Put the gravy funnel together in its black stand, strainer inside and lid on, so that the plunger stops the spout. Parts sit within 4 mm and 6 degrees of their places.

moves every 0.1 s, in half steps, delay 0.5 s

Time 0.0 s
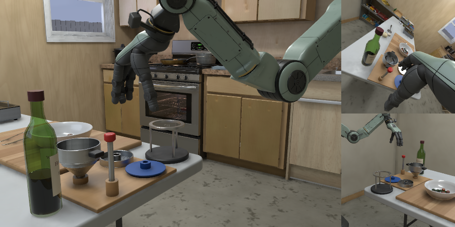C512 R480528435500600500431500572115t519487648i527625649m505626650r484626645e569518448

hold
R496502504500496502500t500503501i500496501m500496500r500496500
R489506513500490502500t500507501i500493501m500493500r500493500
R482512522500484504500t500510501i500491500m500490500r500490500
R477514527501478506500t500511500i500491500m500490500r500490500
R475516529503476506500t500510500i500490500m500489500r500490500
R475518529503476508500t500510500i500490500m500489500r500490500
R475518529501476508500t500510500i500489500m500489500r500489500
R475518529501476506500t500511500i500490500m500489500r500489500
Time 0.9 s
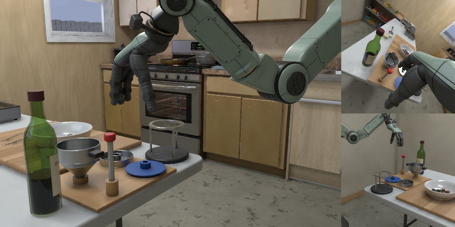C512 R477529438498600500426499567105t520494649i527617650m505619650r484619645e569520450

R473518531501476506500t500511500i500489500m500489500r500489500
R475518529501476508500t500510500i500489500m500489500r500489500
R475518529501476508500t500509500i500495500m500495500r500495500
R475518529501476508500t500502500i500495500m500495500r500495500
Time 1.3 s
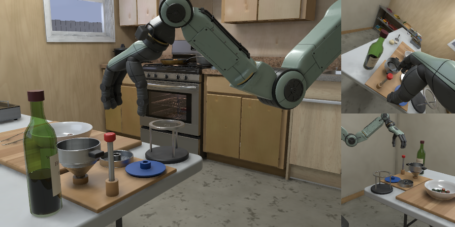C512 R472533444494600501415494552078t520507649i527604650m505605650r484605645e571525457

R475520529501476508500t500502500m500497500r500497500
R475520529501476506500t500500499i500498500m500499500
R477522529503476506500t500510498i500495499m500498499
R477522529501478508500t500501500i500499500m500499500
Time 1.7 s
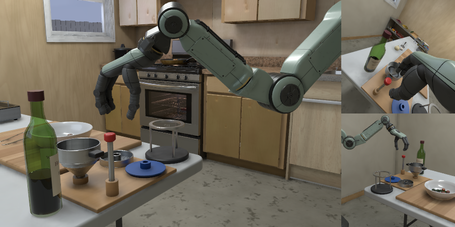C512 R465537451489599501407489535053t520520649i527592650m505592650r484593645e573528464

R477524529501478508500t500502500i500498500
R477524529501476508500t500497501i500502500
R477524529501476508500
R477526527501476506500
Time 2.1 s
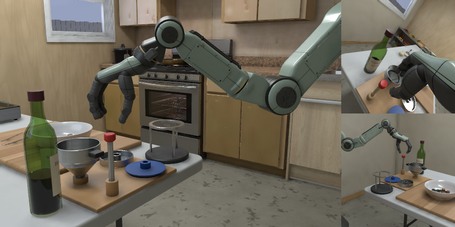C512 R460542457484599500403484516046t520523648i527588650m505589650r484590646e574531471

R479528525501476506500
R482530522501476506500
R488528515501480506500
R493522509501486506500
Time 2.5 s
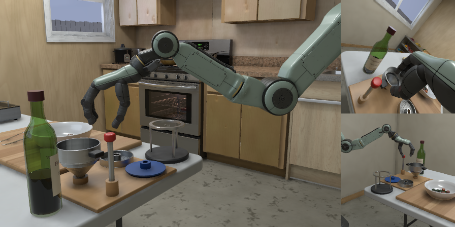C512 R454547463479598497402479498046t519524649i527588650m505588650r484590646e574532477

R498514504500492504500
R500506500
hold
hold
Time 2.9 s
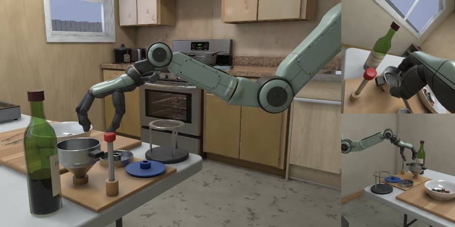C512 R450554468476597494405475481046t519523649i527588650m505588650r484590646e574532482

hold
R502514498t500502500i500499500m500498500r500498500
R504532498t500505500i500496500m500495500r500495500
R504544498t500505500m500495500r500495500
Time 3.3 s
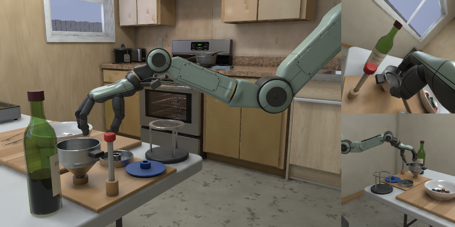C512 R449556468474596494406474477046t519523649i527588650m505588650r484590646e574532483

R502544498t500505500i500496500m500495500r500495500
R502538498t500504500i500496500m500495500r500495500
R502528500t500504500i500496500m500495500r500495500
R500518500t500504500i500496500m500495500r500495500
R500508500t500504500i500496500m500495500r500495500
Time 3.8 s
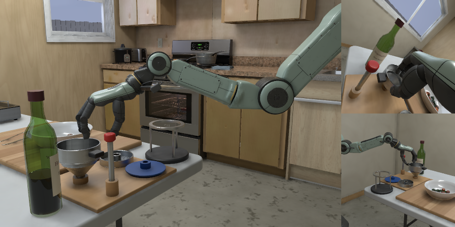C512 R450560468475597494406474477040t520526649i527586650m505585650r484586645e576533483

R500502500t500504500i500496500m500495500r500495500
Rt500504500i500496500m500495500r500495500
Rt500504500i500496500m500495500r500495500
Rt499505500i500496500m500495500r500495500
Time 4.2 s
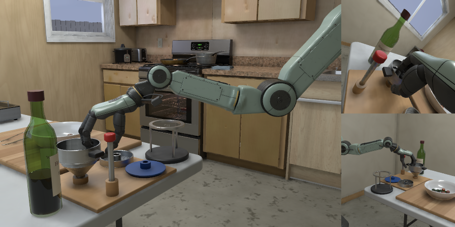C512 R450568468475596494406474477030t520531649i527581650m505579650r484580645e577534483

Rt499505500i500496500m500495500r500495500
Rt500505500i500496500m500495500r500495500
Rt500505500i500496500m500495500r500495500
Rt500505500i500496500m500495500r500495500
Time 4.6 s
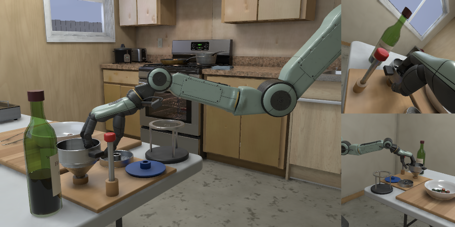C512 R450569467474596494406474477019t520536649i527576650m505573650r484574646e577534483

Rt500505500i500495500r500495500
Rt500500499i500495500r500500499
Rt500507498i500497499m500498499r500498499
Rt502520493i500491496m500495497r500497499
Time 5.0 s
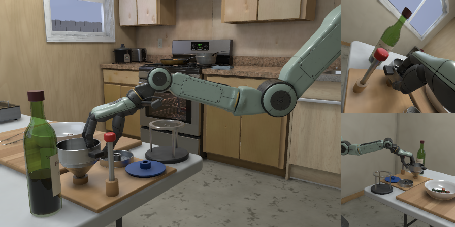C512 R450569468474596494406474477008t519542649i527571650m505566650r484568646e577534483

R500496500t503531488i499487494m500492496r501496498
R500480500t503532486i499483493m501492496r501495498
R500462500i499482492m501491496
R504446504500500500500i500481492
